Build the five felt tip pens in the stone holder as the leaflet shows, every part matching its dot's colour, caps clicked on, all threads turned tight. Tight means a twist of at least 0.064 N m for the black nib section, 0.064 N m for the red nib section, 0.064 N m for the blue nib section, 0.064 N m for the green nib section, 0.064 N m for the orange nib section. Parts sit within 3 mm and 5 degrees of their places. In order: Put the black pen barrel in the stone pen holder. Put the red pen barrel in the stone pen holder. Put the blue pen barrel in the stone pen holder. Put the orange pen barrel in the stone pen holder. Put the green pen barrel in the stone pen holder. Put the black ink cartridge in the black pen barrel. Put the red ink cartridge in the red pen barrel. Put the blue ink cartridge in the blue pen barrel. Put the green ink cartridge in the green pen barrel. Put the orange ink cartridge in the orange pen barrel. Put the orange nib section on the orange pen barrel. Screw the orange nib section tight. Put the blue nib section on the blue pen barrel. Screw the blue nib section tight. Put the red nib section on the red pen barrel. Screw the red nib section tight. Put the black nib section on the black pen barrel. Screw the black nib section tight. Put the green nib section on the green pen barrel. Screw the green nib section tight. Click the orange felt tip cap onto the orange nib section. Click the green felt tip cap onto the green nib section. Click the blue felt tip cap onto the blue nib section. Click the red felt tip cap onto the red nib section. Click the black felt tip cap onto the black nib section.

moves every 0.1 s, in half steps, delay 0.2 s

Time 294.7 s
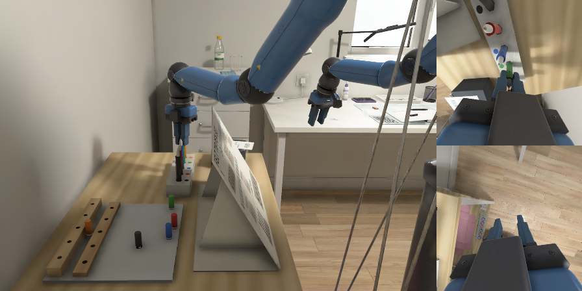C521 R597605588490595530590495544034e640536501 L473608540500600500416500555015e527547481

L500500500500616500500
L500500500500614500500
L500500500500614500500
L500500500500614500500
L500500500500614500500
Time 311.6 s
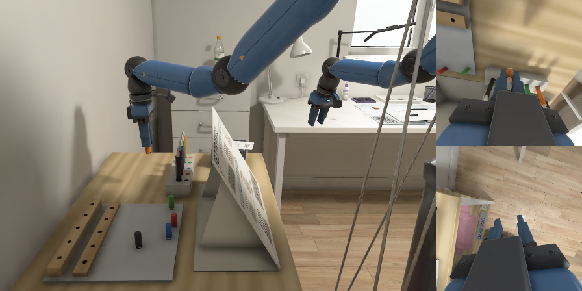C521 R597604588490595530590495543034e640536501 L451599523506600497500503600015e513539480

L561464580503500504500
L561466575502500505500
L558470567502500505500
L545486549503500504500
L528502530
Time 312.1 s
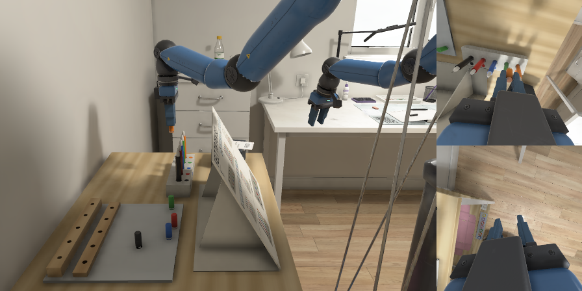C521 R597605588490595530590495543034e640536501 L467590546501600499500501600015e522539489

L514506512
hold
hold
L500498500
hold
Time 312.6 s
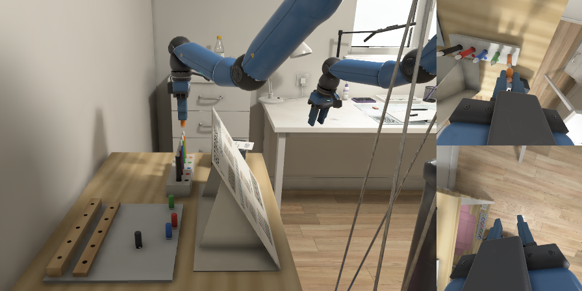C521 R597605588490595530590495544034e640536501 L473590551500600500500500600015e524540490

hold
hold
L500498500
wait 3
L501510498
L503520499
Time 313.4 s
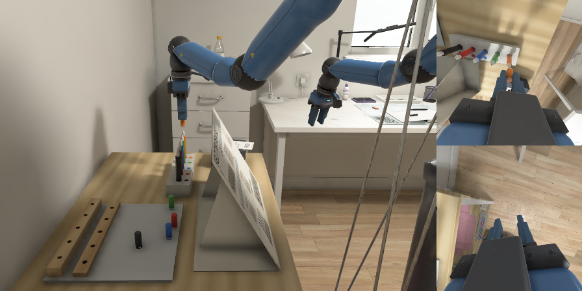C521 R597604588490595530590495544034e640536501 L473590551500600500500500600015e524539490

L503522499
L500520500
L500522500
L500522500
L501520498
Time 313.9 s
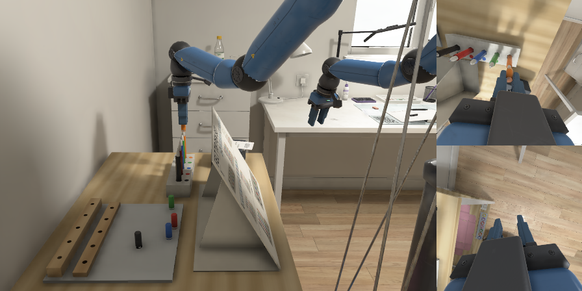C521 R597605588490595530590495544034e640536501 L473595551500600500500500600015e524540490

L500516500
L500512500
L501516498
L501514498500500500500
hold
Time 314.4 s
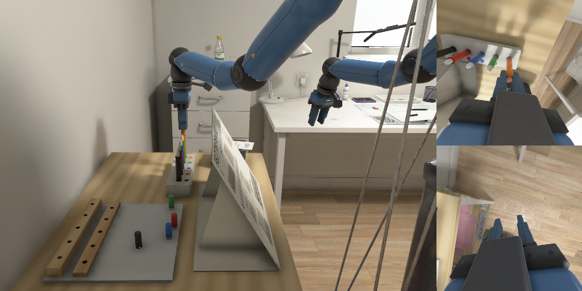C521 R597604587490595530590495544034e640536501 L473598551500600500500500600015e524540490

L500508500
L500500500498500499512
hold
hold
hold
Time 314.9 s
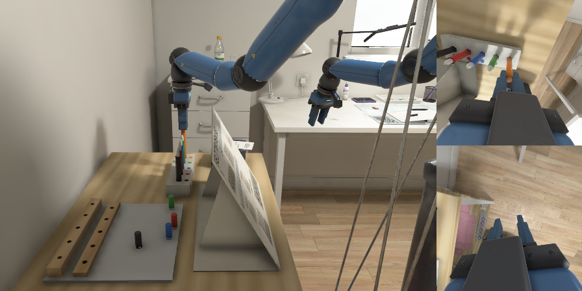C521 R597605588490595530590495544034e640536501 L473598551500600500500500600015e524540490

hold
hold
L500498500
hold
hold
L500482500500500500507
